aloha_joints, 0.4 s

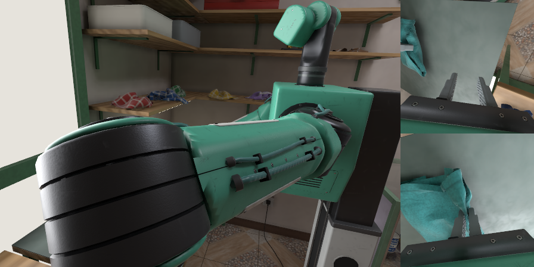R joints 55 17 -81 105 46 -91 85, 496 28 860, 21 6 -98, 4 100 7, 7. L joints 107 63 -138 117 -85 33 -138, 495 279 907, 15 -42 -89, 5 91 -42, 41. Torso joints 697. Base. Camera 178 726 1387, 25 -93 -28, -96 -28 5
[1.861, 1.104, -2.407, 2.040, -1.476, 0.568, -2.411, 0.37, 0.962, 0.302, -1.413, 1.836, 0.796, -1.591, 1.490, 0.07, 0.697, 0.000, 0.000, 0.000]

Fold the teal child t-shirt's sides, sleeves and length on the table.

[1.860, 1.104, -2.407, 2.039, -1.475, 0.567, -2.413, 0.37, 0.949, 0.371, -1.361, 1.910, 0.817, -1.538, 1.481, 0.06, 0.697, 0.000, 0.000, 0.000]
